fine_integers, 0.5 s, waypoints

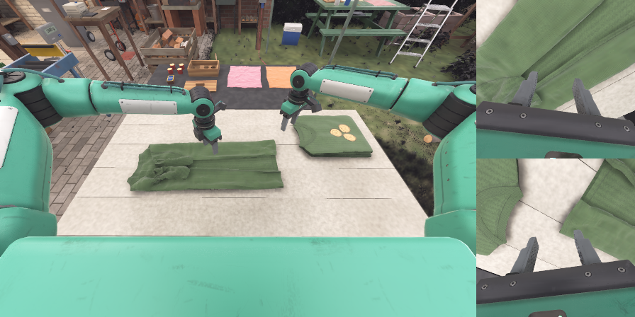R 656 -220 154, 0 -1 -100, -64 77 0, 55. L 545 113 135, 0 1 -100, -74 -68 0, 54. Base. Head 0 54. Camera 129 0 632, 58 0 -81, 0 -100 0
65554,-21961,15413,10667,-29494,74,5536,54488,11263,13527,-28706,12629,25,5438,0,0,0,8,9435

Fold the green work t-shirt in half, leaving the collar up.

65912,-20530,13757,21797,-22547,51,5836,50791,1324,13353,-30284,8300,27,5938,15,-5,-3,0,9413
